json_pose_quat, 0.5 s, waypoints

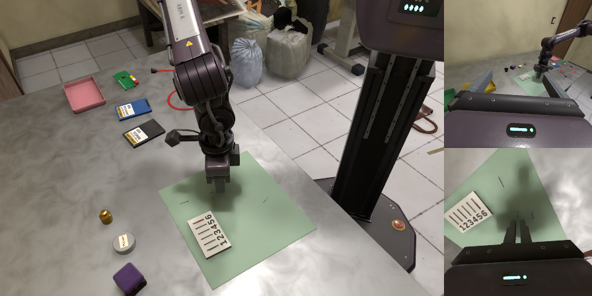R 389 -329 29, 0 0 -100, -91 -41 0, 9. L 483 98 323, 25 -95 -18, -96 -26 2, 110. Camera 815 -111 624, -64 -31 -71, -39 92 -5
{"right": {"position": [0.389, -0.329, 0.029], "rotation": [0.002, -0.839, 0.544, -0.001], "gripper": 0.009}, "left": {"position": [0.483, 0.098, 0.323], "rotation": [0.395, 0.615, -0.462, 0.503], "gripper": 0.110}}

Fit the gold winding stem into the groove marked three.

{"right": {"position": [0.396, -0.343, 0.017], "rotation": [-0.001, -0.835, 0.550, 0.001]}, "left": {"rotation": [0.394, 0.614, -0.462, 0.504]}}
